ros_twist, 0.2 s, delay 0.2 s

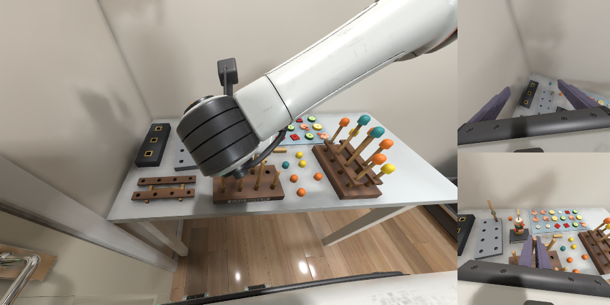R 448 -74 197, 73 -24 -64, -31 -95 0, 8. L 611 155 483, 52 24 -82, 42 -91 0, 128. Camera 149 -9 460, 67 -8 -74, -11 -99 0

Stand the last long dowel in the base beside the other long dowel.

right_twist: {linear: {x: 0.000, y: 0.000, z: -0.036}, angular: {x: 0.00, y: 0.00, z: 0.00}}
right_gripper: {position: 0.000}
left_twist: {linear: {x: 0.000, y: 0.000, z: 0.000}, angular: {x: 0.00, y: 0.00, z: 0.00}}
left_gripper: {position: 0.128}
